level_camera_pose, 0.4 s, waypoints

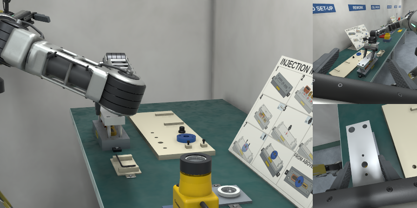R -142 381 1485, -15 76 63, 97 0 24, 58. L -411 152 1713, 75 7 -65, -63 35 -69, 110. Base. Camera 471, 0 24 97, 100 0 0
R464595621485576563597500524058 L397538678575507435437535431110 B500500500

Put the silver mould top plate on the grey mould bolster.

R465598621485576563597500524047
